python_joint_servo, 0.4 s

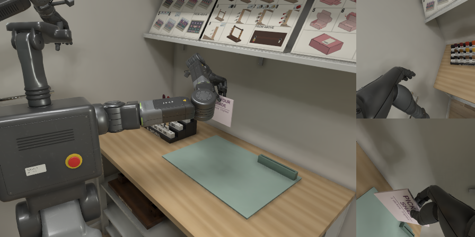R joints 86 111 -60 87 45 -103 31, 136 -785 253, -48 -10 -87, 20 -98 0, 0, tips 15 39 124, 23 54 125, 5 53 126, -10 43 56, -22 42 51. L joints 148 2 -78 71 106 -88 49, 370 -129 509, 7 -4 -100, -86 50 -8, 96, tips 15 12 123, 21 -106 124, 4 -106 125, -13 -107 122, -28 -104 102. Torso joints 222. Base. Camera -790 -4 650, 79 -46 -39, -49 -87 3
right.servo_j([1.496, 1.941, -1.044, 1.521, 0.786, -1.802, 0.548])
right.gripper.move(0.000)
right.move_thumb(0.015, 0.039, 0.124)
right.move_index(0.023, 0.054, 0.125)
right.move_middle(0.005, 0.053, 0.126)
right.move_ring(-0.010, 0.043, 0.056)
right.move_little(-0.022, 0.042, 0.051)
left.servo_j([2.584, 0.036, -1.354, 1.233, 1.843, -1.539, 0.854])
left.gripper.move(0.096)
left.move_thumb(0.015, 0.012, 0.123)
left.move_index(0.021, -0.106, 0.124)
left.move_middle(0.004, -0.106, 0.125)
left.move_ring(-0.013, -0.107, 0.122)
left.move_little(-0.028, -0.104, 0.102)
torso.move(0.222)
base.move(0.000, 0.000, 0.000)

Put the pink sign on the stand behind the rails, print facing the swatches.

right.servo_j([1.435, 1.580, -0.848, 1.377, 0.577, -1.985, 0.537])
right.move_thumb(0.015, 0.055, 0.118)
right.move_index(0.021, 0.046, 0.122)
right.move_middle(0.005, 0.043, 0.121)
right.move_ring(-0.011, 0.043, 0.056)
